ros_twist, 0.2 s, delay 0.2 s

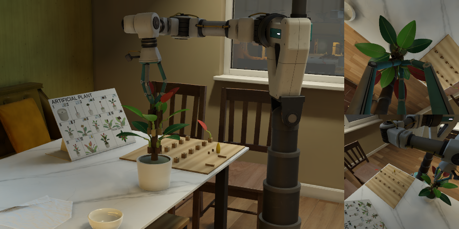R 490 -115 334, -6 4 -100, -40 -92 -1, 2, tips 0 -8 199, 5 3 199, -8 4 199. Base. Camera 656 1736 698, -13 -97 -22, -99 13 1

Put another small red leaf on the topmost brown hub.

twist: {linear: {x: -0.002, y: 0.000, z: -0.026}, angular: {x: 0.00, y: 0.00, z: 0.00}}
gripper: {position: 0.000}
thumb: {thumb_x: 0.000, thumb_y: 0.000, thumb_z: 0.000}
index: {index_x: 0.000, index_y: 0.000, index_z: 0.000}
middle: {middle_x: 0.000, middle_y: 0.000, middle_z: 0.000}
cmd_vel: {linear: {x: 0.000, y: 0.000}, angular: {z: 0.00}}
